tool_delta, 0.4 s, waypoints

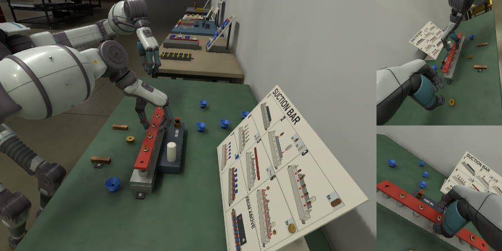R -95 399 611, 0 100 2, 100 0 -3, 29, tips 21 33 153, 34 82 154, 8 82 154. L -160 312 935, 0 100 1, -66 0 75, 18, tips 21 -39 153, 34 -77 155, 9 -77 154. Base. Camera 497, 3 54 84, 100 -5 0

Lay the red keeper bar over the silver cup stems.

R500500510500500500485t500521494i499490498m500489496 L500500500500500500501t500500500i500500500m500500500 B500500500
